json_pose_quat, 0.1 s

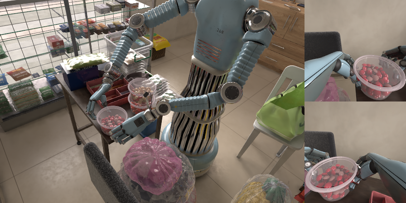R 656 -153 47, -7 59 -80, 100 8 -2, 50, tips 14 53 128, 24 122 127, 6 118 127, -11 116 122, -27 118 106. L 646 -22 46, 3 -60 -80, -100 -9 3, 50, tips 15 -53 128, 24 -121 127, 6 -119 127, -11 -118 122, -28 -120 106. Camera 976 530 797, -52 -54 -66, -76 64 7
{"right": {"position": [0.656, -0.153, 0.047], "rotation": [0.238, -0.647, -0.695, -0.205], "gripper": 0.050, "thumb": [0.014, 0.053, 0.128], "index": [0.024, 0.122, 0.127], "middle": [0.006, 0.118, 0.127], "ring": [-0.011, 0.116, 0.122], "little": [-0.027, 0.118, 0.106]}, "left": {"position": [0.646, -0.022, 0.046], "rotation": [0.225, 0.705, -0.634, 0.226], "gripper": 0.050, "thumb": [0.015, -0.053, 0.128], "index": [0.024, -0.121, 0.127], "middle": [0.006, -0.119, 0.127], "ring": [-0.011, -0.118, 0.122], "little": [-0.028, -0.120, 0.106]}}

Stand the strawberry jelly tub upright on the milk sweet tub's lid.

{"right": {"position": [0.654, -0.147, 0.069], "rotation": [0.242, -0.643, -0.697, -0.205], "gripper": 0.035, "thumb": [0.016, 0.056, 0.128], "index": [0.024, 0.114, 0.127], "middle": [0.006, 0.117, 0.127], "ring": [-0.011, 0.115, 0.122], "little": [-0.027, 0.117, 0.106]}, "left": {"position": [0.645, -0.028, 0.070], "rotation": [0.227, 0.700, -0.637, 0.229], "gripper": 0.047, "thumb": [0.016, -0.053, 0.128], "index": [0.025, -0.116, 0.127], "middle": [0.006, -0.117, 0.127], "ring": [-0.011, -0.113, 0.122], "little": [-0.028, -0.116, 0.106]}}
